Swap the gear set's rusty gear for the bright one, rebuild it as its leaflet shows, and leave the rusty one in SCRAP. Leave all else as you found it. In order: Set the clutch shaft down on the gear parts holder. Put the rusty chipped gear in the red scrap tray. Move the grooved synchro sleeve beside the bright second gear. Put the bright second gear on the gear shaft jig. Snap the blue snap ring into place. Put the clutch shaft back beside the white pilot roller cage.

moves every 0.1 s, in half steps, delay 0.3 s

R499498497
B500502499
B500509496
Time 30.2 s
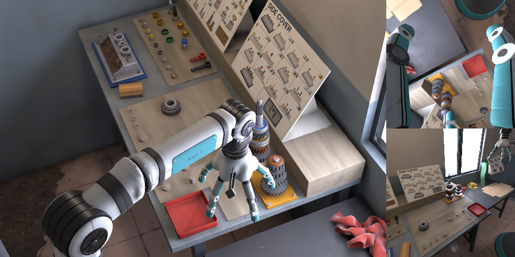C547 R510794467500600500455500589158t500410647i585472647m553573647r447573647l415472647e436722398

B501517493
B501526489
B502534486
B502541483
B502547480
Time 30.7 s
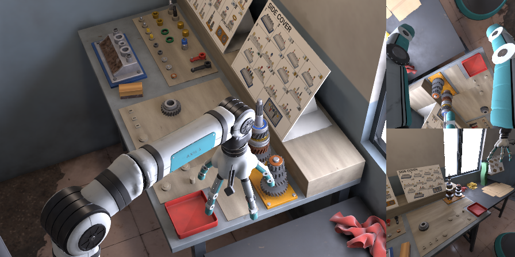C547 R510794469500600500456500590158t500410647i585472647m553573647r447573647l415472647e435723401

B503552477
B503557475
B503560474
B504562474
B504563473
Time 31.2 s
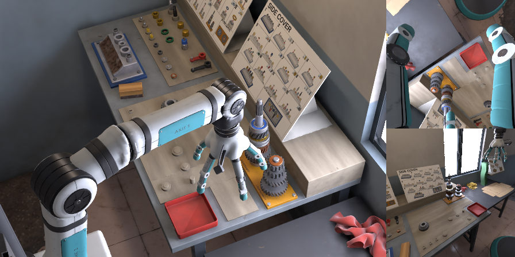C547 R506794485500600500463500593158t500410647i585472647m553573647r447573647l415472647e427723421

B504563473
B503561474
B503558475
B503554476
B503550479
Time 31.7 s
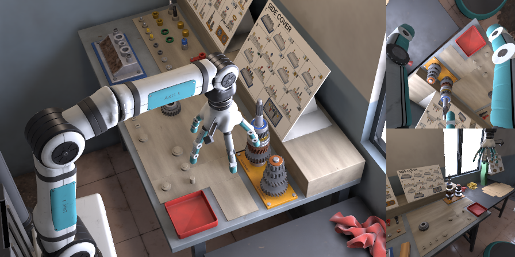C547 R503794508500600500473500596158t500410647i585472647m553573647r447573647l415472647e418723451

B502544481
B502537484
B501529487
B501521491
R498498495 B501513495
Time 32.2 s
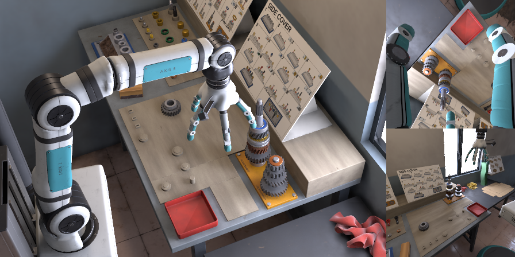C547 R503794525500600500481500598158t500410647i585472647m553573647r447573647l415472647e413722476

hold
hold
hold
hold
hold
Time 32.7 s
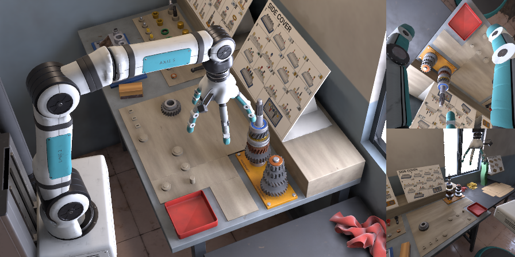C547 R503794530500600500483500599158t500410647i585472647m553573647r447573647l415472647e412722486

hold
hold
hold
R499492497
R499478497e500482500
R496464498e500464500
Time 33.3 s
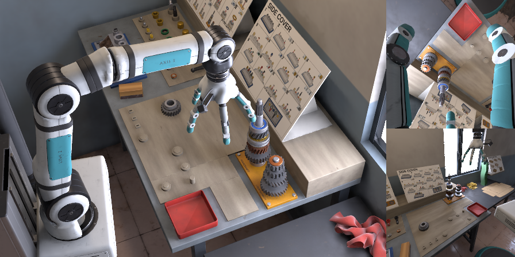C547 R503794530500600500483500599158t500410647i585472647m553573647r447573647l415472647e412723486

R497456497e500456500
R497462497e500458500
R499474497e502470501
hold
hold
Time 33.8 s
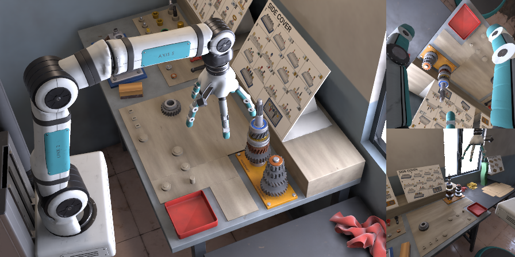C547 R503787530500600500483500599158t500410647i585472647m553573647r447573647l415472647e412716486

hold
hold
hold
R503500503500508500500t500503500i497501500m498498500r502498500l503501500
R510502513500516500500t500506500i494502500m496495500r504495500l506502500
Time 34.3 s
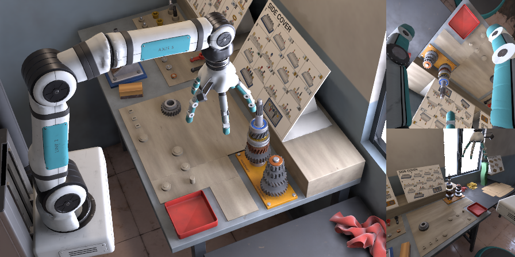C547 R503784530500600500483500599158t500410647i585472647m553573647r447573647l415472647e412713486

R522508531500520500500t500509500i492503500m495493500r505493500l508503500
R533512545500520500500t500510500i491503500m494492500r506492500l509503500
R543520557500522500500t500509500i490503500m494492500r506492500l510503500
R549522569501524498500t500507500i490503500m494491500r506491500l510503500
R552522572501526498500t500505500i490503500m494491500r506491500l510503500
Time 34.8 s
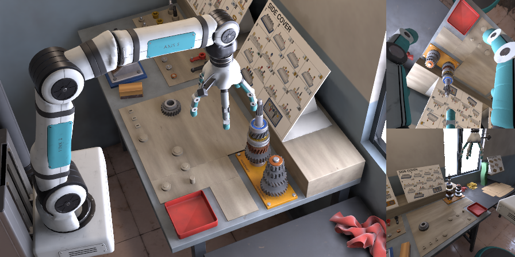C547 R507786535500600499495501600148t500418647i578475647m548566647r452566647l422475647e416713488

R552522572503528499500t500505500i490503500m494491500r506491500l510503500
R552526572503530499500t500506500i490504500m494491500r506491500l510503500
R548530571503530499500t500507500i490504500m494491500r506491500l510504500
R546538565502530496500t500508500i489504500m493491500r507491500l511504500
R543544562502528496500t500509500i489503500m493491500r507491500l511504500
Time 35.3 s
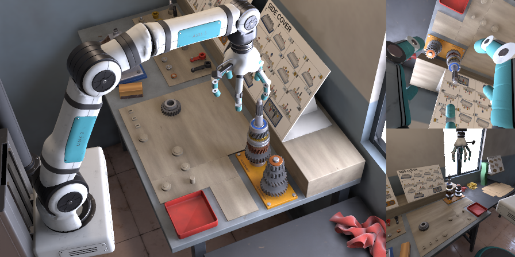C547 R521792555499600499520501598119t500429647i563479647m539553647r461553647l437479647e433721500

R535548550503526499500t500509500i489503500m493491500r507491500l511503500
R528550536502524501500t500509500i489503500m493491500r507491500l511503500
R516546520500524500500t500509500i489504500m493490500r507490500l511503500
R507540509501522498500t500509500i489504500m493490500r507490500l511504500
R501526503501520498500t500510500i488504500m493490500r507490500l511504500
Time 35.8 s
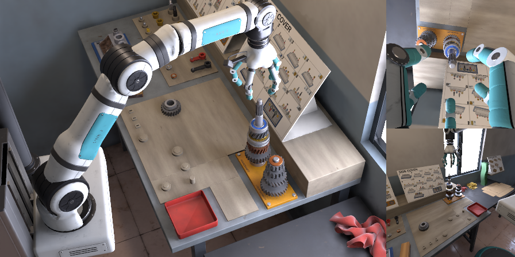C547 R533805572500600500545500589088t500442647i547485647m529540647r471540647l453485647e448734513

R498514499501518498500t500511500i494502500m496495500r504495500l506502500
R497506497t500511499i494502499m496495499r504495499l506502499
Rt500511499
R499498497502500501500t500506500l503501500
Rt500505500
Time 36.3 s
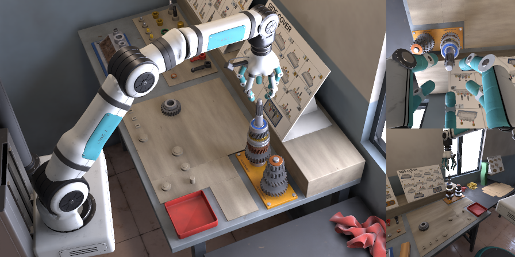C547 R535813575500600500561500579058t500458647i533489647m520528647r480528647l467489647e452739516

Rt500499500l501500500
Rt500505498i492502497m495493497r505493497l508503497
Rt500501500i499500500m500500501r500500501l501500500
R497496497t500502500i498501500m499498500r501498500l503501499
R496494494t500507498i492503497m495493497r505493497l509503497
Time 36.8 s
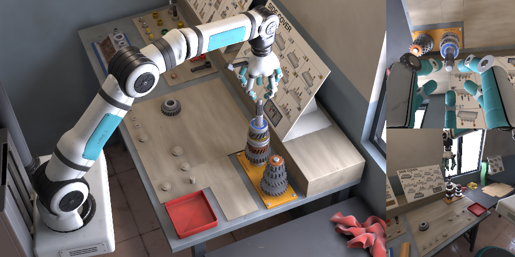C547 R535814575500600500561500579048t500466646i530490646m518525646r482525646l470490647e452739516

Rt500501501i502499501m502502501r498502501l497499501
Rm503504501r497504501
Rl493498502
Rt500499500i503499501
R497500497t500503499i498501500m498498500r502498500l503501500
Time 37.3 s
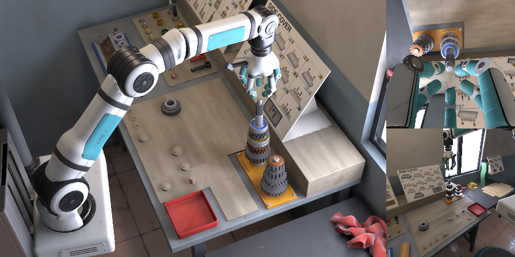C547 R535813574500600500561500579038t500471646i525492645m515521645r485521645l476492645e451738516

R497510497i497501499m498497499r502497499l503501499
R500524496t500512495i485505493m490487493r510487493l516505493
R500544496t500501500i499500500m499499500r501499500l501500500
R500560496t500501500i498501500m499498500r501498500l503501500
R498570495t500509496i488504494m493489494r507489494l512504494
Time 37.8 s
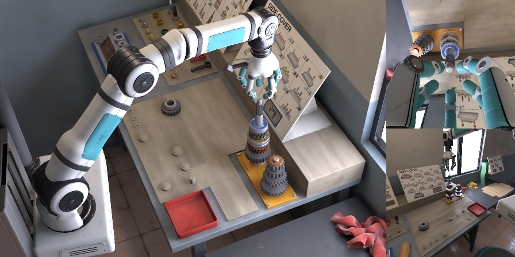C547 R535815574500600500561500579040t500472646i526491646m516523646r484523646l474492646e452738516

R498572495t500499502i502499502m502502502r498502502l497499502
R497564497t500502500i497501499m498497499r502497499l504501499
R497558497t500493504i508498505m505508505r495508505l491497505
R499542497i506499503m503505503r497505503l494498503
R499528497i505499502m503504502l494498502
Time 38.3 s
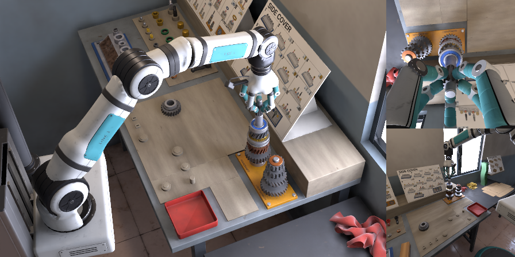C547 R535832574500600500561500579025t500479644i519493644m512516644r488516644l481494644e454741517

R497520497t500499500
R497512497
hold
R498498499
hold
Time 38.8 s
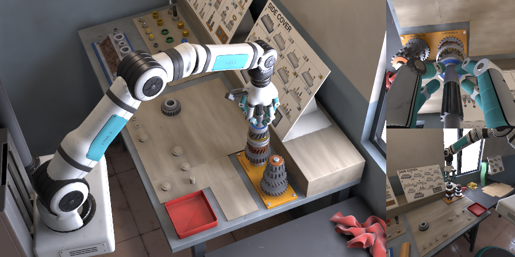C547 R535843574500600500561500579036t500474647i525492647m515521647r485521647l475492647e456744519

hold
Rt500503500i498500500m498498500r502497499l503501500
Rt500505500i495501500m497496500r504495499l505502500
hold
Rt500505500i495502500m497496500r503496500l505502500
Rt500505500i495502500m497496500r503496500l505502500
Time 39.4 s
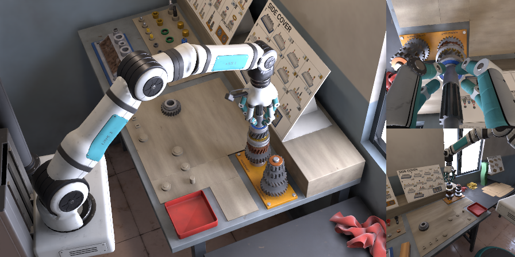C547 R535843574500600500561500579034t500475646i524492646m515520647r485520647l476492647e456745519

Rt500505500i495502500m497496500l505502500
Rt500503500i495502500m499499500r500500499l505502500
Rt500503498i495502497m497495497r503496497l505501497
Rt500513493i482506489m488484489r512484489l518505489
Rt500521486i472509478m481474478r518475479l529509478
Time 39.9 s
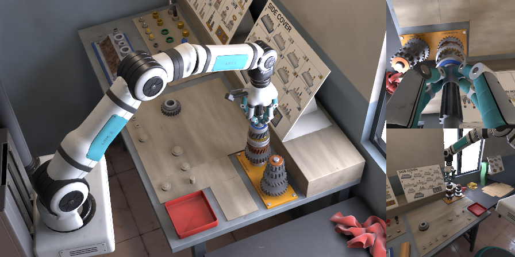C547 R535843574500600500561500579022t500482647i518494648m512516648r488516647l482495648e456745519

Rt500524484i468510474m479472474r521472475l532510474
R499494497r520473476
R499488497i469510476l531510476
R499482497
R497470497
R497454497
R496442500
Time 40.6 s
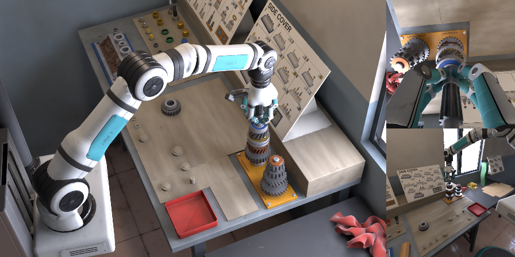C547 R535843574500600500561500579018t500484646i516495646m511514646r489514646l484495646e456745519

R491452511
R484472528
R473498547
R464516563
R459528572
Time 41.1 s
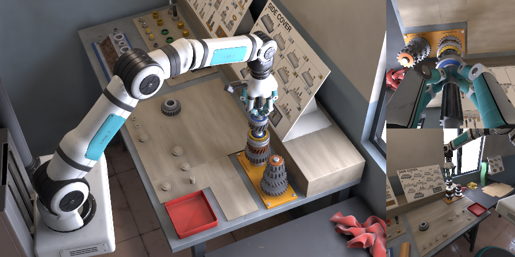C547 R534834575500600500561500579018t500484646i516495646m511514646r489514646l484495646e454742518

R458536573
R458544573
R462552569
R468564556
R474574541
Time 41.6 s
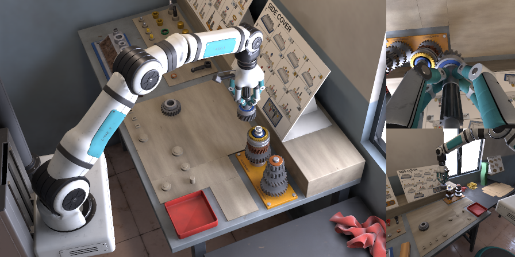C547 R525841593500600500561500579018t500484646i516495646m511514646r489514646l484495646e452747527

R482580527
R489580515m479473475r521474477l531511476
R496572505
R498558499501500498500
R497542497
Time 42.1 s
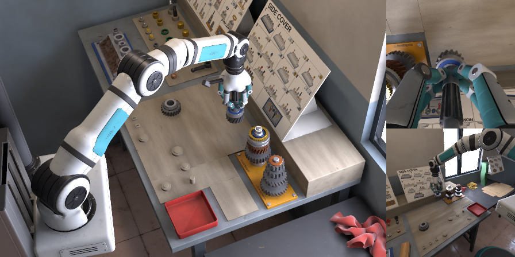C547 R518862607500600500561500579018t500484646i516495646m511514646r489514646l484495646e453760537

R497528497
R497516497
R499510497
R499506497
R497502497
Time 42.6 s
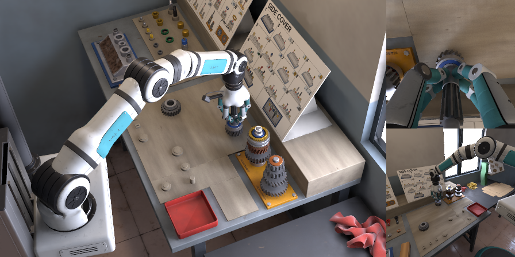C547 R517879608500600500561500579018t500484646i516495646m511514646r490514646l484495646e455769541

hold
hold
Rt500520487i473510480m481477479r519478480l527509480
R499496497t500509495i488504493m491489493r508490493l512504493
Rt500499500i500500501m500499500r500499500l500500501
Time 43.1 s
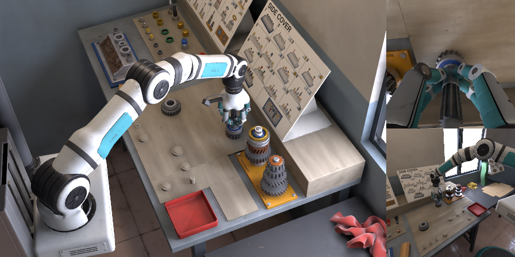C547 R517882608500600500561500579018t500484646i516495646m511514646r490514646l484495646e456771541

R499494497i501500500m501500500r500501500l499500500
R499492497m500500499r500501500
R499490497t500500499i500500499m500500499l500500499
R497476497t500499499i501500499m500502499r499501499l499500499
R497458497t500494499i505498499m503505499r496505499l494498499
R496434498t500489500i510497499m505508500r494508500l490497500
R496416498t500488500i512496500m507509500r493510500l488496500
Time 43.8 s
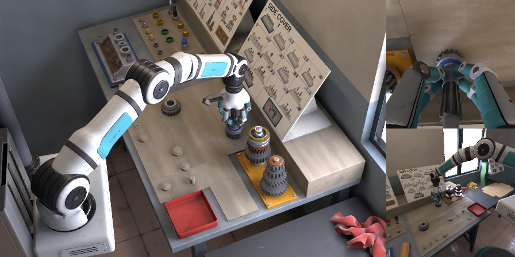C547 R517881608500600500561500579023t500481646i519494647m512516647r488516647l482494647e456770541

R499412497t500489501i512496501m507510501r493510501l488496501
R500420496t500489501i511497501m507509501r493510501l489496501
R505432483t500489501i511497501m507509501r493510501l489496501
R515444465t500489500i511497500m507509500r493510500l489496500
R528456440t500489500i511496500m507510500r493509500l489496500
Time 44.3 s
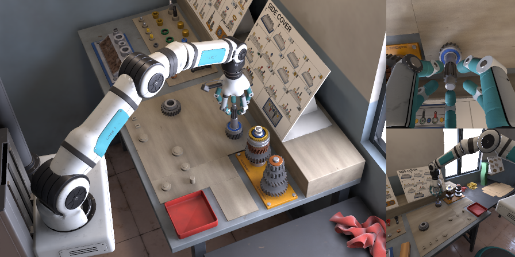C547 R517863608501600500561499579047t500468646i530490646m519525646r481526646l470490646e453761538

R540466417t500490500i510496500m506509500r494508500l490497500
R546476407
R546486407t500497500
R541494415
R536502426
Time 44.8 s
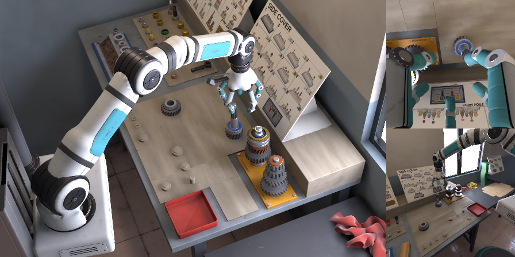C547 R523849596500600500561500579081t500451647i546485647m529539647r471539647l454485647e453751530

R525516447
R514530467
R505550483
R501568494
R499572497
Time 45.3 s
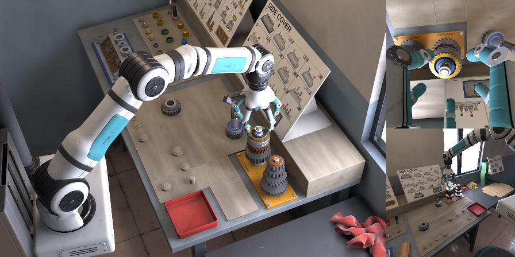C547 R534849576500600500561500579088t500448647i549484647m531542647r469542647l451484647e457747521

R499564497
R497548497
R496536498
R498524499
R499516497
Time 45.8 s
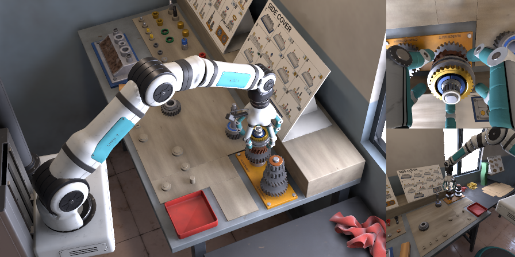C547 R535867574500600500561500579088t500448647i549484647m531542647r469542647l451484647e462754523

hold
hold
hold
Rt500504500i496501500m498497500r502497500l504501500
Rt500505500i495502500m497496500r503496500l505502500
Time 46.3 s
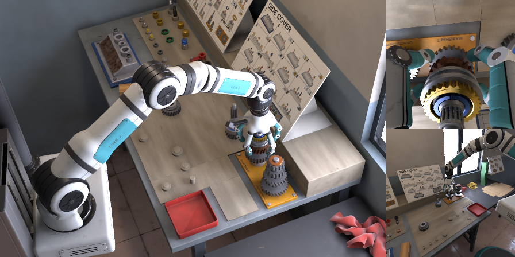C547 R535874574500600500561500579088t500448647i549484647m531542647r469542647l451484647e463757524

Rt500505500m497496500r503496500l505502500
Rt500505500i495502500m496495500r503496500l505502500
Rt500505500i495502500m496495500r503495500l505502500
Rt500506500i495502500m496495500r503495500l506502500
Rt500506500i495502500m499499500r504495500l506502500
Rt500501499i498501499m499498499r501499499l501500499
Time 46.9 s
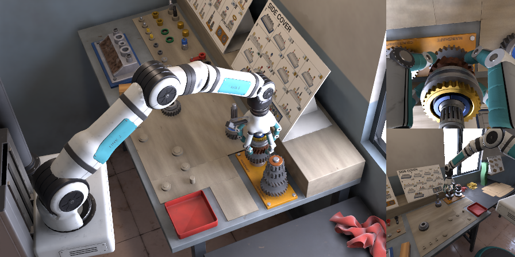C547 R535873574500600500561500579077t500454647i545485647m528538647r472538647l456486647e463757524

Rt500511496i484505495m489485494r510487495l515505495
Rt500522491i470509487m480473486r519475487l529509487
Rt500530487i461512480m475465479r524467480l538512480
Rt500529488m475466480
R498494499m475467480
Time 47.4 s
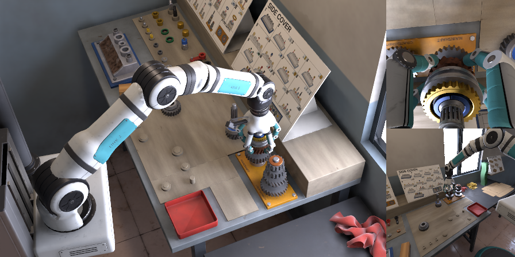C547 R535874574500600500561500579070t500458646i541487647m526535647r475534647l461488646e463757524

R498488499
R498480499r524469481
R499472497
R499456497
R499436497
R498414499
R498404499
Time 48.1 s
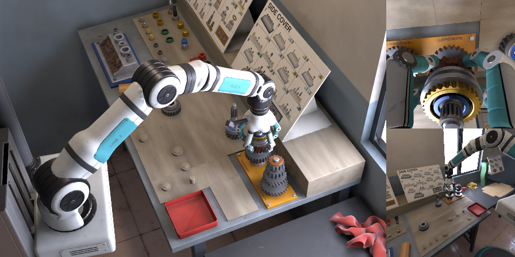C547 R535872574500600500561500579068t500459646i540487646m525535646r475533646l462488646e463757523

R499410497
R497428497
R489446489
R475460476
R456472460
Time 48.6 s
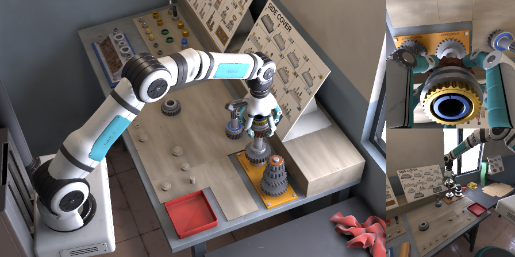C547 R535852574501600500561500579068t500459646i540487646m525535646r475533646l462488646e458748520

R438484446
R430492435
R427498432
R427502432
R426506434
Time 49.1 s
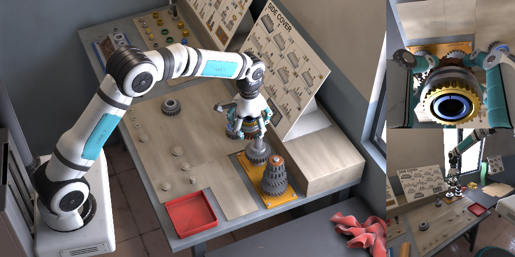C547 R525847564501600500561500579068t500459646i540487646m525535646r475533646l462488646e451737514

R428504434
R428504434
R426506434
R426510434
R430516435
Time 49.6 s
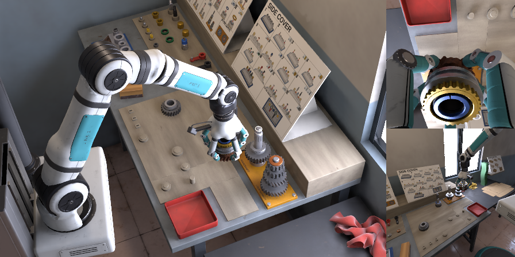C547 R505850547501600500561499579068t500459646i540487646m525535646r475533646l462488646e438724504

R432524436
R436536442
R442548447
R452558455
R464564467
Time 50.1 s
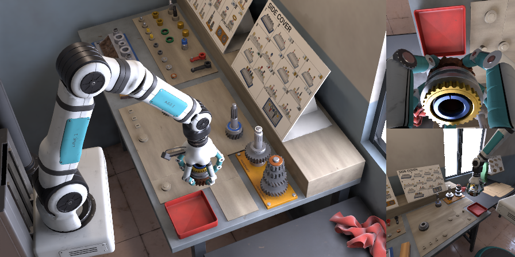C547 R486858529501600500561499579068t500459646i540487646m525535646r475533646l462488646e428718496

R477562477
R487552486
R492534492
R495516496
R496504498
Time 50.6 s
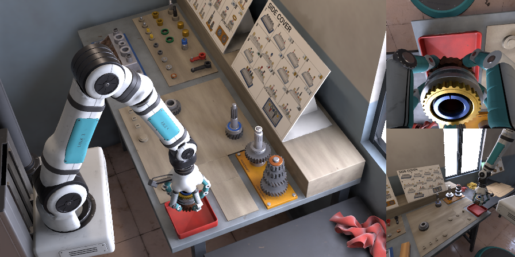C547 R476877520500600500561500579068t500459646i540487646m525535646r475533646l462488646e435721499

hold
hold
hold
R502498501
R503508503
R504522506
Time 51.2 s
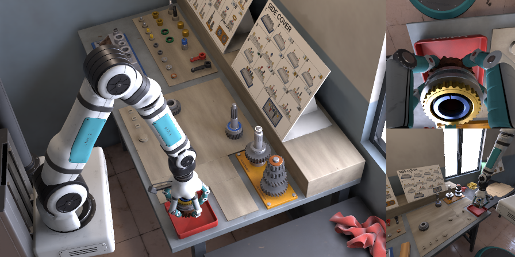C547 R475882520500600500561500579068t500459646i540487646m525535646r475533646l462488646e441725502

R504532506
R503532503
R499526497
R497516497
R499508497
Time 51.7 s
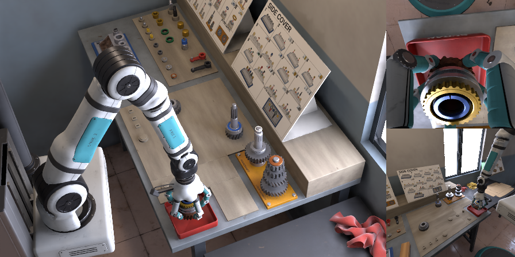C547 R477889522500600500562500579068t500459646i540487646m525535646r475533646l462488646e447730505

R498502499
R499500497
R499496497
hold
hold
